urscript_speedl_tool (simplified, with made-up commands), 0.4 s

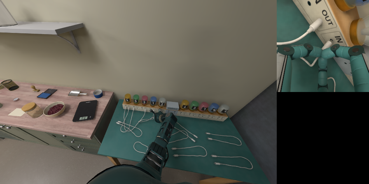R 194 760 511, 14 67 73, 91 -38 16, 1, tips 0 -10 137, 5 3 135, -9 5 137. Base. Head -23 43. Camera 801, 0 68 73, 100 0 0

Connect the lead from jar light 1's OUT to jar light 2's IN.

speedl(in_tool([0.024, 0.011, 0.027, 0.00, 0.00, 0.00]), a=5)
rq_move(232)
set_thumb([0.000, 0.010, -0.012])
set_index([-0.010, -0.007, -0.016])
set_middle([0.010, -0.006, -0.017])
set_base([0.000, 0.000, 0.000])
set_head([0.00, 0.00])
